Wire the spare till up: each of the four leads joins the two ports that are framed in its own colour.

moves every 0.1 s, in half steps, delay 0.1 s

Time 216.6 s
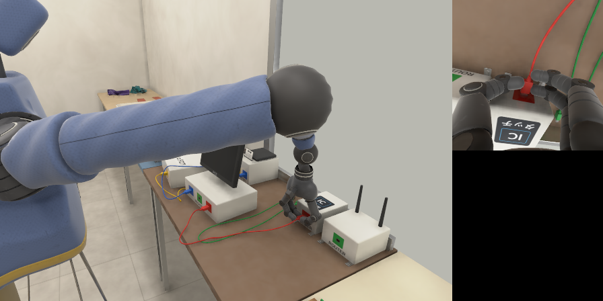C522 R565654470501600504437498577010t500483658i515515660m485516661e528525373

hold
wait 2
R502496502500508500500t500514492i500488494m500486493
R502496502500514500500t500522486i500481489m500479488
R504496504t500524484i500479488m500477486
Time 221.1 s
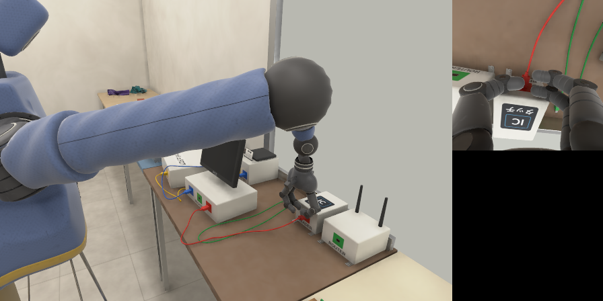C522 R564646472502600504442498581011t500483656i515517659m485517658e527521373

R467462562494498498500e496472566
R473468589492500498500e497476602
R486480609490504495500
R500504618490506495500
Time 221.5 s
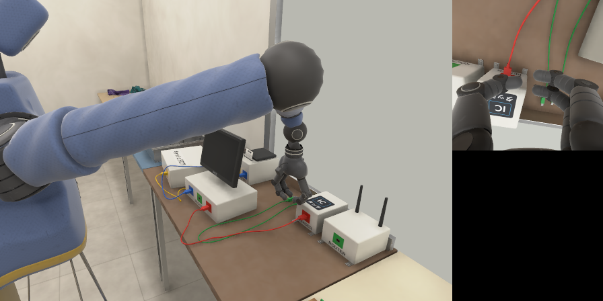C522 R559639484503600500441502581018t500479658i515519660m485520660e526515386

R512528617490508495500
R522550605492508496500
R525562589494506498500
R521562557498504498500e491552590
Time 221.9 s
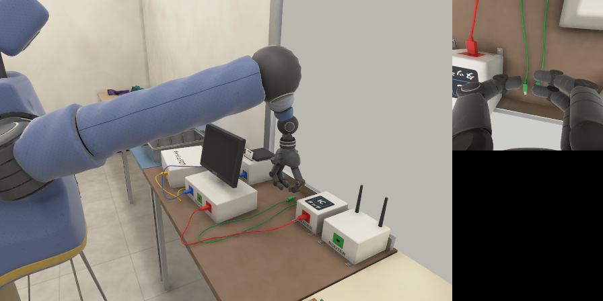C522 R561645508505600493445509583018t500479658i515519660m485520660e524520417

R516550529
R510526509
hold
R498496500500500498500
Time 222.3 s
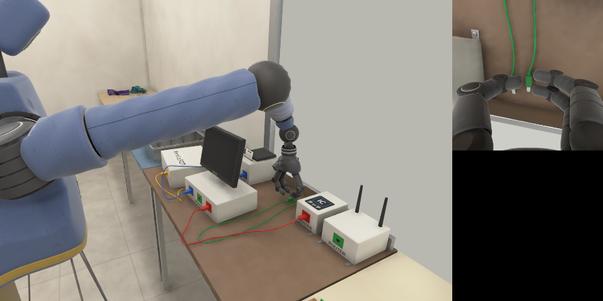C522 R565656517505599491447510584018t500479658i515519660m485520660e523528430

hold
hold
hold
hold
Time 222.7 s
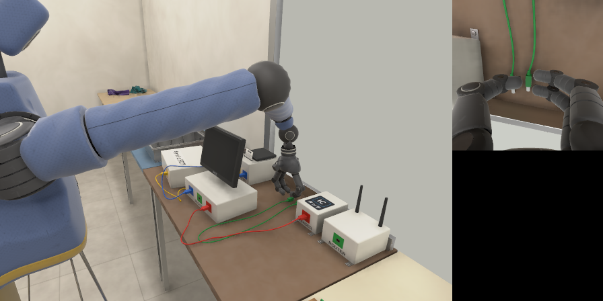C522 R565656517506599491447510584018t500479658i515519660m485520660e523528430

R498496498
hold
hold
R498496500
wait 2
R506508508500496500500
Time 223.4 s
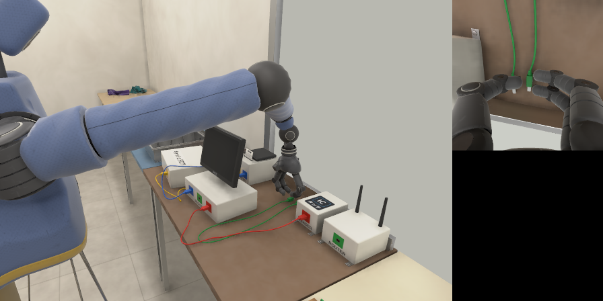C522 R565656517506599491447510584018t500479658i515519660m485520660e523528429

R511518515500492500500
R507524512
R502522504
R498512500
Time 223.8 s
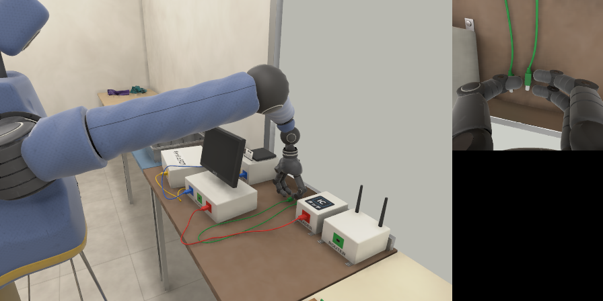C522 R567659519506599491444510582018t500479658i515519660m485520660e522531432

hold
hold
R498496500t500505500i500496500m500496500
Rt500506500i500495500
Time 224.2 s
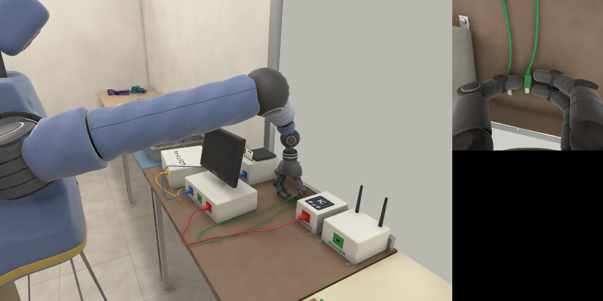C522 R567661519506599492444510582018t500479658i515519660m485520660e523532432

R498498500i500495500m500495500
Rt500503500i500496500m500496500
Rt500500499i500499500m500499500
Rt500501499i500499499m500499499
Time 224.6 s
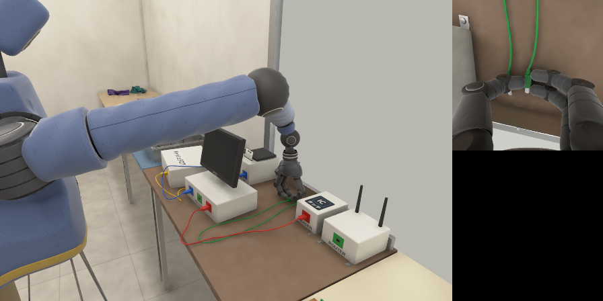C522 R567661519506599492444510582008t500485659i515514660m485515660e523532432

R496498500
R486498503t500502499i500498499m500498499
R476496505
R472496505
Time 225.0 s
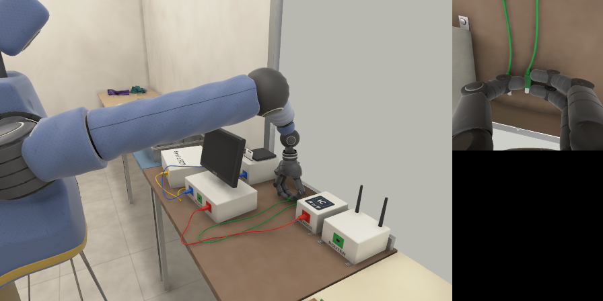C522 R566661519506599492444510582007t500485658i515514660m485515659e523532432

R474496505m500499500
R482498503t500501500i500499500m500501500
Rt500499500i500501500
Rt500498500i500503500m500503500
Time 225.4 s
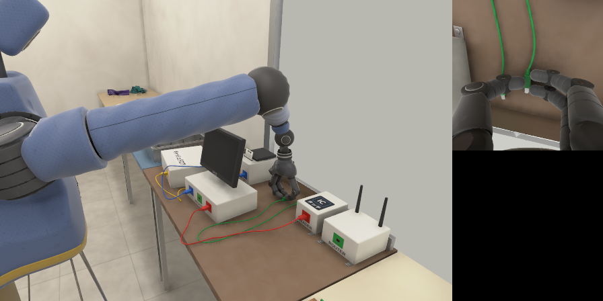C522 R562661520506599492444510582007t500485658i515514660m485514659e523531432

Rt500496500i500504500m500504500
Rt500495500i500505500m500504500
Ri500504500
hold
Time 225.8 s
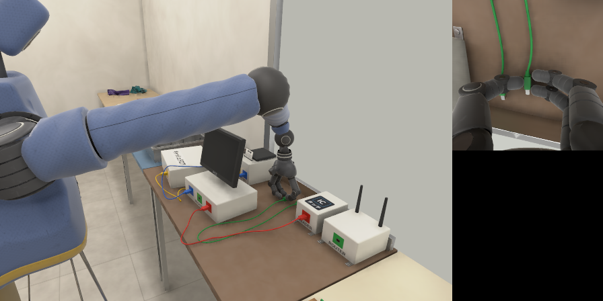C522 R562661520506599492444510582014t500481658i515517660m485518659e523532432

R498498500502498500500t500499501m500501501
R494504496510496507500m500501501
R490510491515494511500
R492512492512494509500
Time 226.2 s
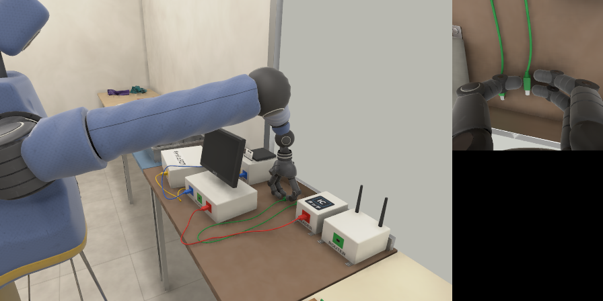C522 R561662519504600494443507582019t500479659i515520660m485519660e524532429

R496512498506498504500
hold
R496502502
hold
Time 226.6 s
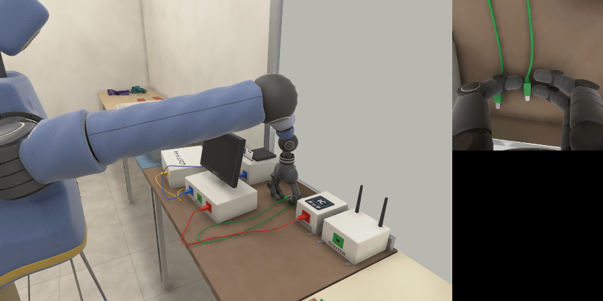C522 R561664519500600500441500581018t500479659i515520660m485519660e526534424

Ri500501501
Rm500501501
Rt500499500m500502501
hold
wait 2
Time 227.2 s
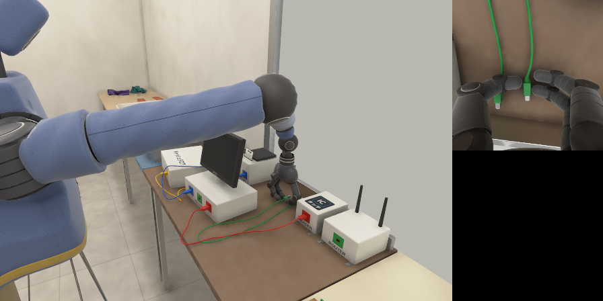C522 R561664519500600500441500581019t500479658i515520660m485519660e526535423

R498486502504484494500t500500501
R498474504509470488500e501474472
R496474504509476488500m500500501e501478478
R492484508506492492500t500501500i500499500m500499500e501492490
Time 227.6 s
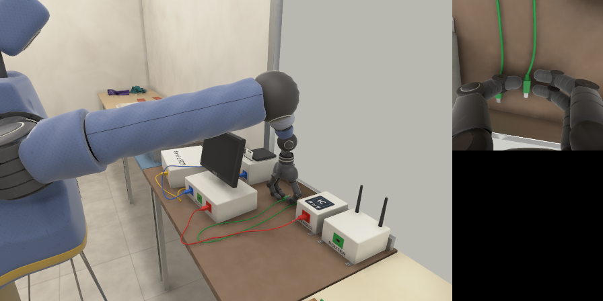C522 R561662519504600503433500574020t500478659i515520660m485521660e526531420

R489492509506500494500
R492496508506500494500m500499499
R492496506504500496500t500502499i500498499m500497499
R494494506504500496500t500503500i500496500m500496500
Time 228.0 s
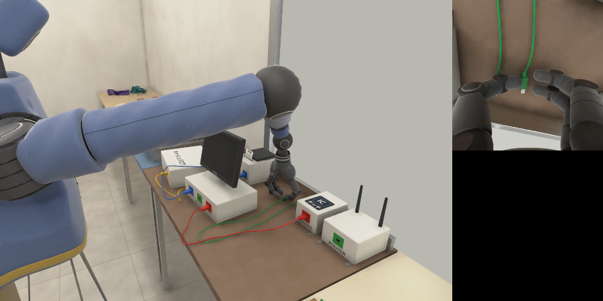C522 R560660521509599508430500571018t500479659i515519660m485520661e526529417

R492494506t500501499i500499499m500499499
R492494506t500503499i500498499m500498499
R492496508t500501500i500499500m500499500
R491498510t500501500m500498500
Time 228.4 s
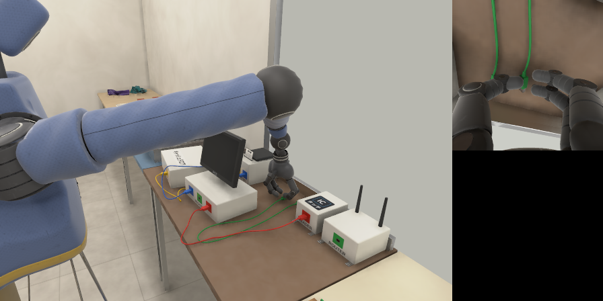C522 R559659522510599510430500571013t500481658i515517659m485517659e527529416

R492502508t500502499i500497500m500497500
R494502508t500499500i500500501m500500501
R496498504498500502500t500502500i500499500m500499500
R498494500494500506500t500502499i500499499m500499499
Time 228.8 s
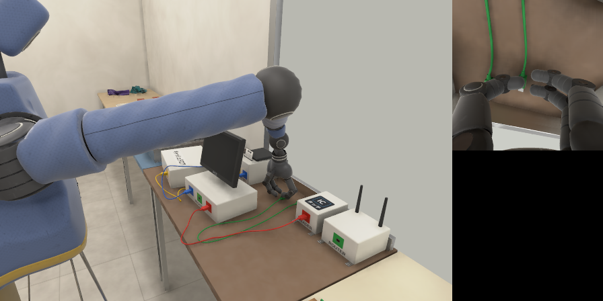C522 R558660523510599510430500571010t500483658i515515660m485515660e526530417

R500494498492498508500t500502499i500499499m500499499
R500494498494496506500t500499500i500501500m500501500
R500496498t500498502i500502501m500502501
hold
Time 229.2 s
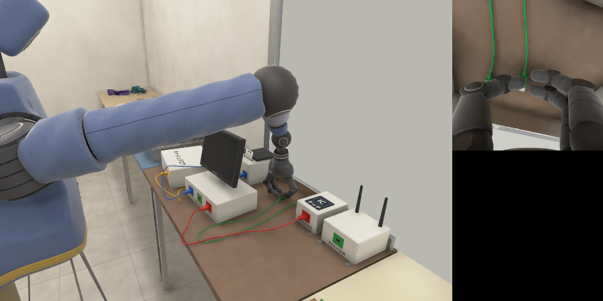C522 R558660523506600506429500571008t500484657i515515659m485514659e525530421

hold
Rt500499500
hold
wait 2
R498498500500506500500t500498500i500503500m500503500
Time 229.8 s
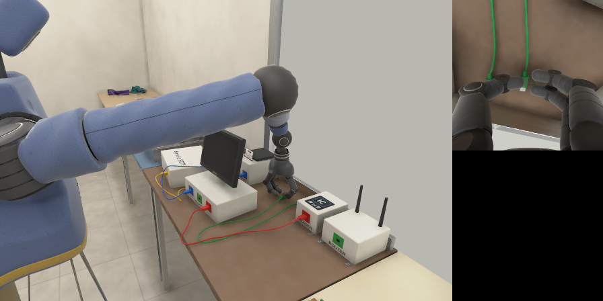C522 R558659523506600506429500570012t500482659i515516660m485516660e525530421

R498498500500510498500
R498498496498502500500t500498500
R498498492496490504500
R500498492494482506500
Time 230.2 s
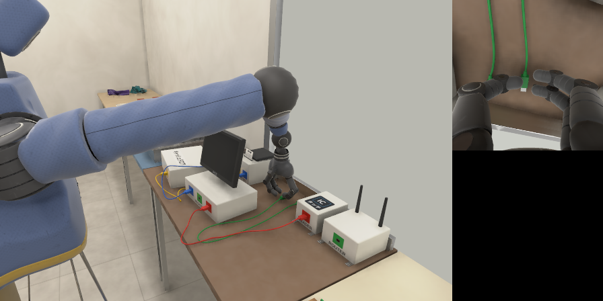C522 R558660523506600505431500572016t500480659i515519660m485519660e525530421

R500500494494480506500
R498504498494484506500
R500510500496490504500
R500514502e497512522
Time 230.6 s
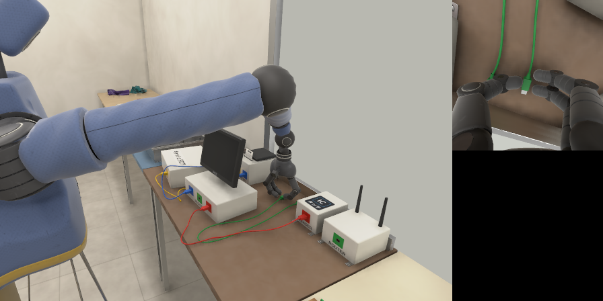C522 R558660521501600501422500563017t500480659i515519660m485519660e525530424

R498514502498498500500
R496506502
hold
hold
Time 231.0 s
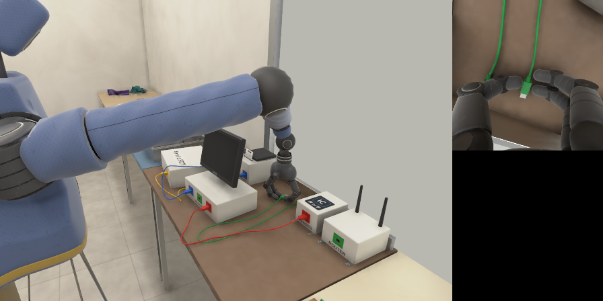C522 R559664521500600500421500561017t500480659i515519660m485519660e524531427

Rt500505500i500496500m500496500
Rt500506500i500495500m500495500
Ri500495500m500495500
Rt500501499i500499499m500498499
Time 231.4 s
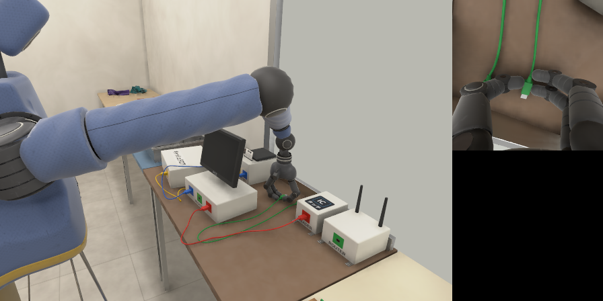C522 R559664521500600500421500561011t500483659i515516660m485516660e524531427

R498498500t500505497i500496498m500495498
Rt500509495i500493496m500493496
Rt500509495m500492496
hold
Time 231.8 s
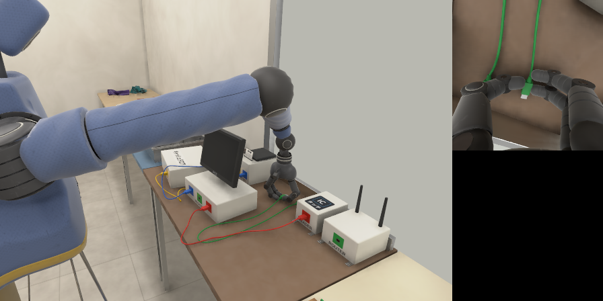C522 R559664521500600500421500561008t500485658i515515660m485516660e524531427

Ri500493497
hold
Rt500506497i500494497m500493497
Rt500505498i500495498m500494498
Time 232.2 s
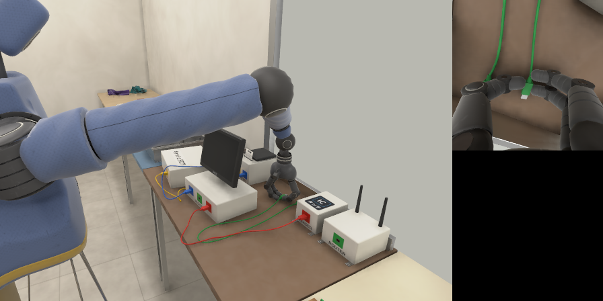C522 R559664521500600500421500561008t500485658i515515660m485516660e524531427

hold
Rm500494497
hold
hold
R496498502
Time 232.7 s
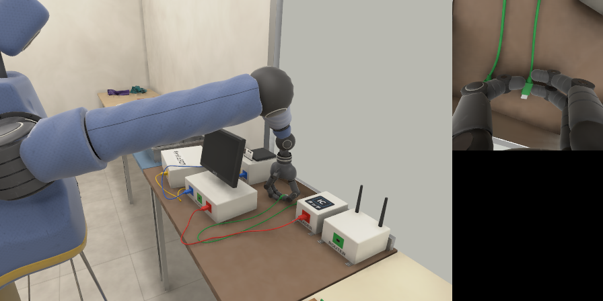C522 R559664521500600500421500561008t500485658i515515660m485516660e524531427

hold
hold
hold
R498478498
R494456492500498500500
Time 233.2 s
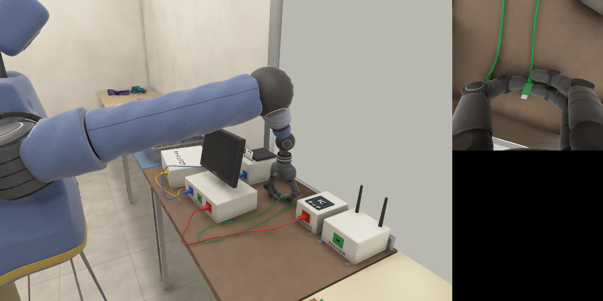C522 R558664522500600500421500561008t500485658i515515660m485516660e524531427

R486438461500490500500
R478434429500480500500
R473430402500474500500t500506497e503438404
R468432394500470500500t500507496i500494497m500493497e500440396
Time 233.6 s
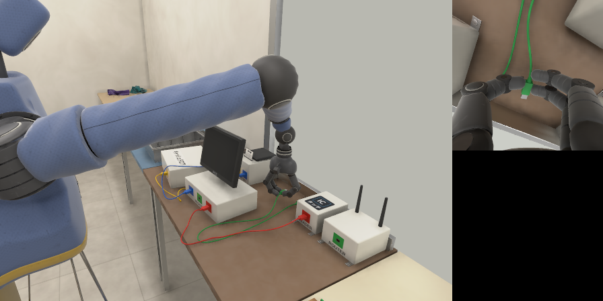C522 R556653513501600500416501555008t500485658i515515660m485516660e525522417

R460434392500470502500t500508496i500493497m500492497e496446392
R450442393498472502500i500493496m500492496e492452393
R433450400498476502500t500508496e487460399
R415462407498482502500e489476401
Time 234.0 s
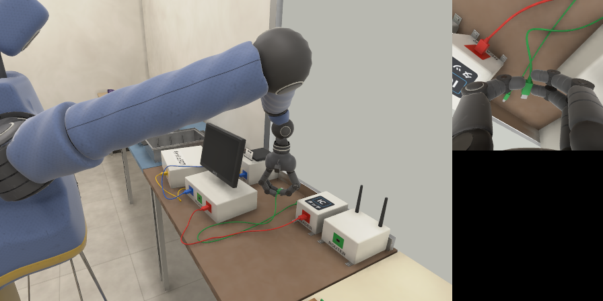C522 R548640491501600501407501536008t500485658i515515660m485516661e523509392

R400474417498486502500e499512402
R390482426498490502500
R381490442
R374492461498504502500e494496468
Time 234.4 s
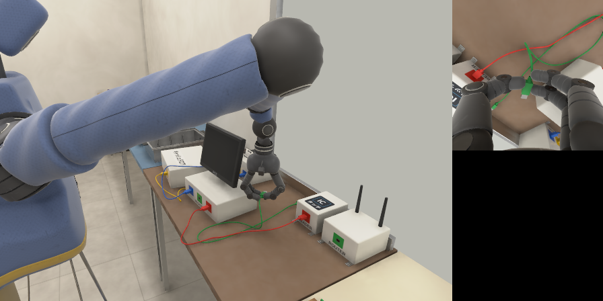C522 R529634473501600501403501525008t500485658i515514660m485516660e522508371

R369496487498512502500e498494502
R365500507498518502500e502494532
R366504525498522502500e507496558
R370506535500526504500e506500574
